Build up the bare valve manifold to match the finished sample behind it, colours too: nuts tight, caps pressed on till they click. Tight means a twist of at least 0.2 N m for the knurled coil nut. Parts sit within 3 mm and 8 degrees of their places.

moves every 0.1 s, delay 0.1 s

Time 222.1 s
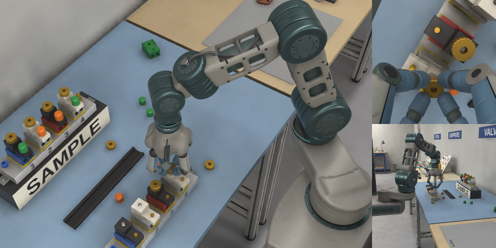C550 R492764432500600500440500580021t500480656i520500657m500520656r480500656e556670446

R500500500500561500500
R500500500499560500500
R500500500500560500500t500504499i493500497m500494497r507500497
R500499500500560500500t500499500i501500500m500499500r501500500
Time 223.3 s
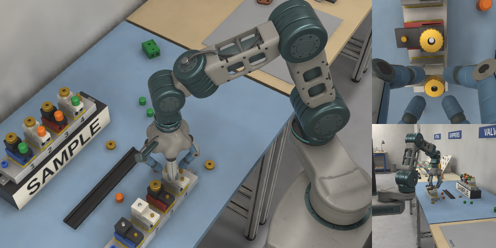C550 R492763432500600500477500597039t500471657i529500657m500529657r471500657e557670446

R500500500500440500500r500500501
R500500500500440500500
R500500500500439500500
R500500500500439499500
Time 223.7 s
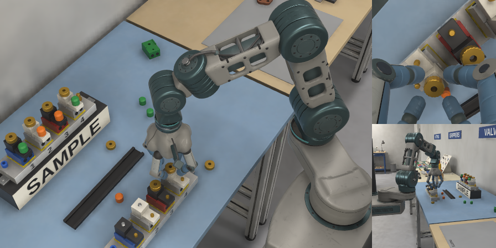C550 R492763432500600500410500543040t500471657i529500657m500530657r470500657e557669446

R500500500500440499500
R500500500500440500500
R500500500500440500500
R500500500500440500500e501504501
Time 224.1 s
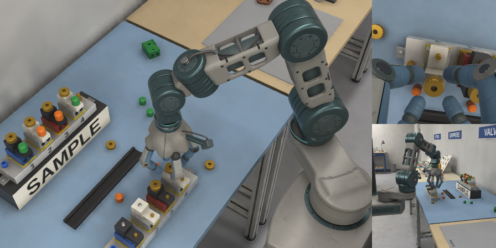C550 R492763432500600500410500455040t500471657i529500657m500530657r470500658e557669446

R500500500500440500500
R501500500500440500500
R500500499500440500500
R499500500500440500500
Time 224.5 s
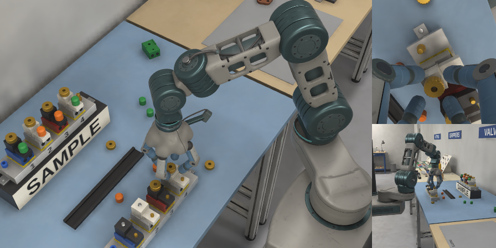C550 R492763432500600500479500402040t500471657i529500657m500530657r471500658e557670446

R500499501500439500500
R500500500500439500500
R500500499500440501500t500512500i489500500m500489500r513500500
R500500500500440501500
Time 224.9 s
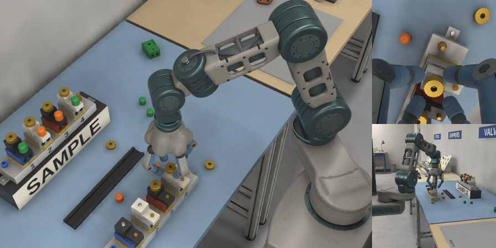C550 R492763432501600500564499423040t500471657i529500657m500530657r471500658e557670446

R500500500500453500500t500511500i488500500m500488500
R500500500500477500500t500502498i496500498m500496498r504500497
Rt500505496i493500495m500493495r510500494
Rt500508494i487500492m500487492r515500491
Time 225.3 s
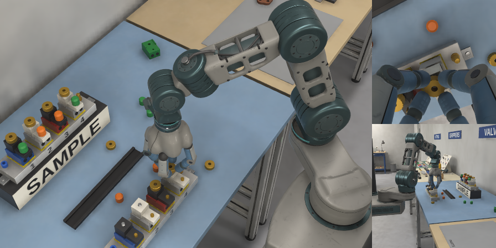C550 R492763432500600500597500477022t500480658i521500658m500521658r479500659e557670446

Rt500505497i492500496m500492496r510500495
R500500500500514500500t500510495i484500492m500485492r517500491
R500501500500537500500t500505498i491500496m500491496r511500495
R500501500500554500500t500502500i496500498m500496499r505500498
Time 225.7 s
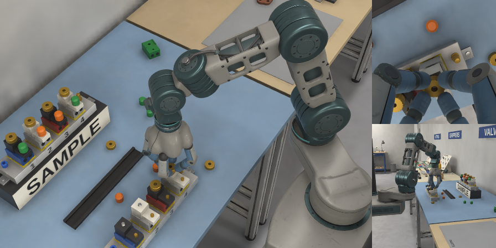C550 R492763432500600500595500470019t500481656i520500656m500520656r481500657e557670446

R501501500500560500500t500501500m500497499e499502500
R500501500500561499500
R501501500500561500500
R500502500500560500500r506500497
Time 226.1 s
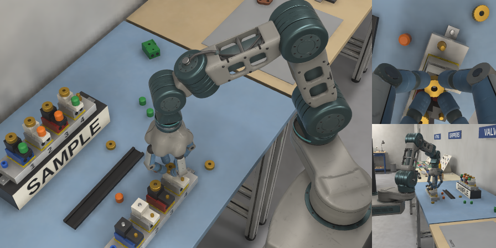C550 R492763432500600500541500409021t500480657i520500656m500520656r480500657e557670446

R500501500500560500500
R500501500500560499500
R500501500500561500500e501504501
R500501500500561500500
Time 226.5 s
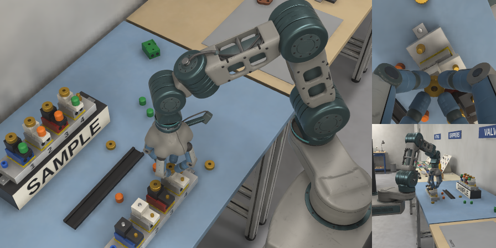C550 R492763432500600500454500411021t500480657i520500656m500520656r480500657e557669446

R500501500499560500500
R500501500499560500500
R500501500500561500500t500503499i496499498
R500502499500561500500i496499498r506499498
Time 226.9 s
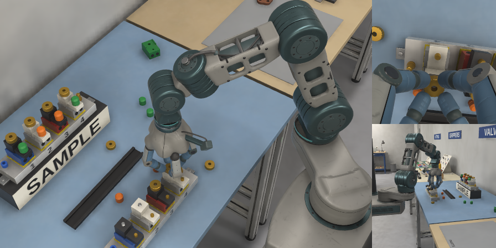C550 R492763432500600500402500480021t500480657i520500656m500520656r481500657e557670446

R500502499500560500500i496499499r504499498
R500502500500560500500
R499503500500561500500i498499500r504499499
R499503500500561500500i498499499r503499499
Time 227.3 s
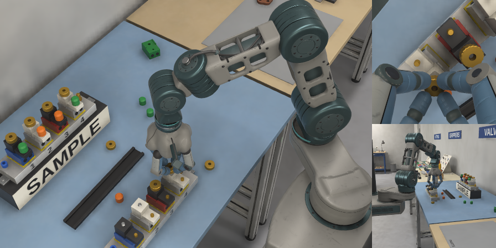C550 R492763432500600500431500573018t500482656i518500655m500519656r482500656e557670446

R500503500500561500500i498499499r503499499
R500503500500561500500i498499499r503499499
R500503500500560500500i498499499r503499499
R500503500500556500500i498499499r503499499e501503501
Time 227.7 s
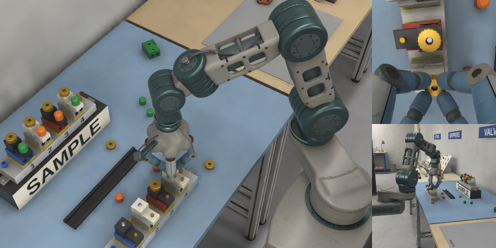C550 R492763432500600500503500600018t500482656i518500655m500519656r483500656e557669446

R500503500500549500500i498499499r503499499
R500503501500539500500i498499500r503499499
R499503501500530500500i499499500r502499499
R500503501500521500500i499499500r502499499
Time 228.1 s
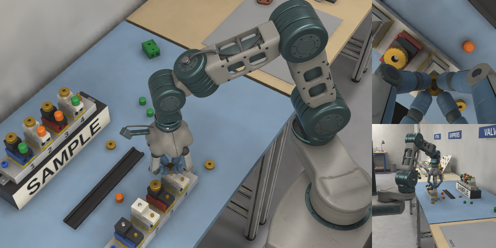C550 R492763432500600500568500573017t500482656i518500655m500518655r483500656e557670446

Ri499499500r503499499
Rt500502499i499499500r502499499
Ri499499500r502499499
Ri499499500r502499499
Rt500501500i499499500m500499500r501499500
Rt500499500i500500499m500499500r500500501
Rt500497500i502500500m500502500r498500500
Rt500495500i505500500m500504500r496500500
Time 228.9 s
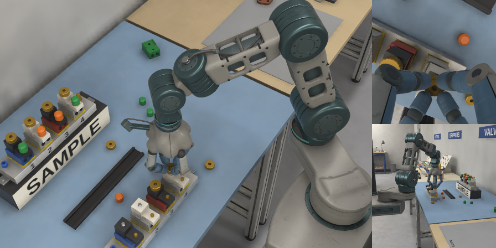C550 R492763432500600500581500559018t500482656i518500655m500519656r482500656e557670446

Rt500491501i509500502m500509501r490500501
Rt500490501i512500502m500512501r488500501
R500501500t500493501i510500502m500509501r488500501
Rt500497501i504500501m500504501r495500501
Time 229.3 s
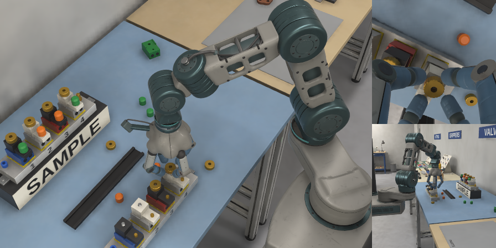C550 R492764432500600500581500559037t500472657i527500656m500528656r473500656e557670446

R500499500500487500500m500500501r499500501
R500498500500463500500
R500498500500446500500
R500499500500440500500
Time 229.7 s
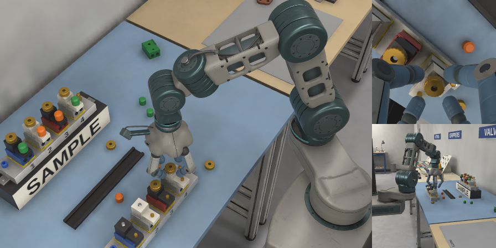C550 R492763432500600500555500584040t500470657i530500657m500530657r470500657e557670446

R500500500500440500500
R500501500500440500500
R500500500500439500500
R499500500500439500500
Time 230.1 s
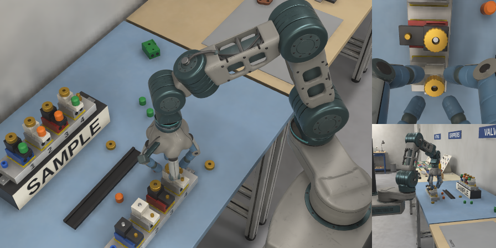C550 R492763432500600500469500595040t500470657i530500657m500529657r470500657e557669446

R500500500500440500500
R500500500500440500500
R500500500500440500500t500512500i489500500m500488500r512500500
R500500500500440500500
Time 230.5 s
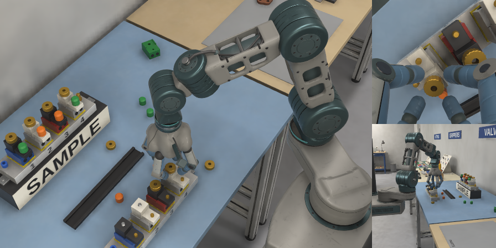C550 R492763432500600500406500535040t500471658i529500657m500529657r470500657e557669446

R500500500500453500500t500511500i489500500m500489500r512500500
R500500500500477500500t500501500i495500500r506500500
Rt500507497i493500497m500491496r509500496
Rt500517490i477500486m500475485r525500485
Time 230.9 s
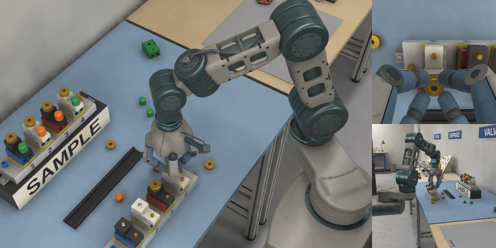C550 R492763432499600500402499482022t500479659i521500658m500521659r479500659e557669446

Rt500525485i466500477m500464476r535500476
R500502500500514499500t500520489i474500483m500472482r528500482e500503501
R500504500500537499500t500512493i482500489m500481488r519500488
R500505500500555500500t500513493i481500488m500480487r520500487
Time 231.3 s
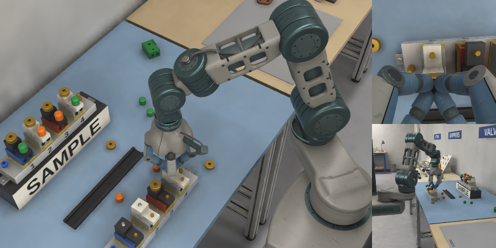C550 R492762432500600500400500496008t500486655i514500654m500513655r487500655e557669446

R500505500500561500500t500514492i479500487m500479486r521500486
R500505500500562500500i478500486m500478486r522500485
R500505500500563500500t500515491i477500485m500477484r523500484
R500505500500563499500
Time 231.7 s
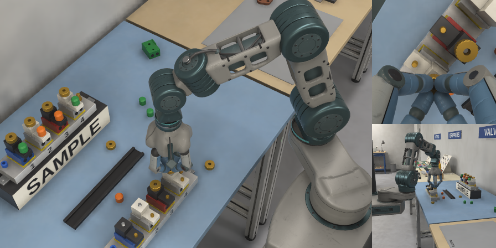C550 R492762432500600500432499573008t500486655i514500654m500513655r487500655e557669446

R500505500500563500500t500516491i476500484m500475483r525500483
R500506500500564500500t500517490i475500483m500474482r526500482e501503501
R500505500500564500500t500517490i474500482m500473481r527500481
R500505500500559500500t500518489i473500481m500472480r528500480
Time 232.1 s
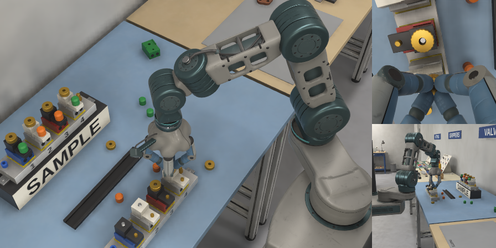C550 R492762432500600500515500599008t500486655i514500655m500513655r487500655e557669446

R500505500500550500500t500519489i472500480m500471480r529500480
R500505500500541500500t500520488i471500479m500470478r530500478
R500506500500533500500
R500505500500523500500
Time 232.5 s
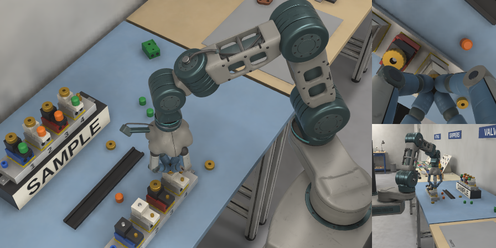C550 R492762432500600500576500565007t500487655i514500655m500513655r487500655e557669446

R500505500500512500500t500518488i472500480m500471479r529500479
hold
Rt500518489m500472480r528500480
hold
R500504500t500515491i476500484m500475483r524500483
R500500500t500503497i491500493m500490493r509500493
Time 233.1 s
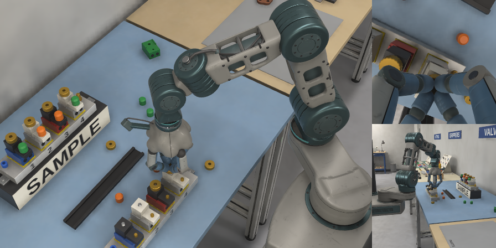C550 R492762432500600500581500559008t500487655i514500655m500513655r487500655e557669446

R500498500t500489502i509500501m500509501r491500501
Rt500484503i516500503m500516503r484500503
Rt500483504i518500504m500519504r481500504
Rt500492502i511500503m500512503r488500503
